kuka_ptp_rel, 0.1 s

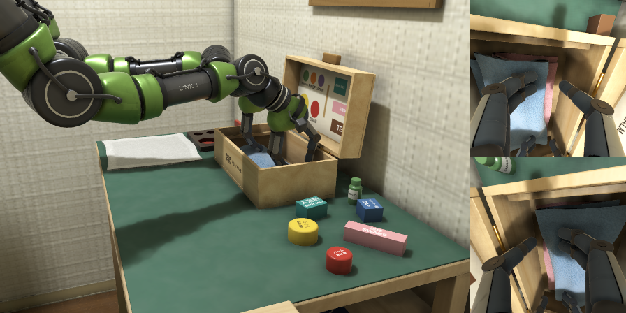R joints -16 25 69 -19 -41 -156, 727 -76 60, 27 0 -96, -96 0 -27, 32, tips 0 -25 146, 12 24 147, -12 24 147. L joints -14 24 71 -19 -41 -158, 724 89 60, 27 0 -96, 96 0 27, 33, tips 0 26 146, 12 -24 147, -12 -24 147. Torso joints 634. Base. Camera 298 -870 397, 31 89 -34, 94 -33 0

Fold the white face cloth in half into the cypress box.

R: PTP_REL {A1 -0.01, A2 0.01, A3 0.30, A4 0.10, A5 -0.30, A6 -0.14}
L: PTP_REL {A1 -0.02, A2 -0.04, A3 0.34, A4 0.07, A5 -0.30, A6 -0.11}
L: GRIP(32.2)
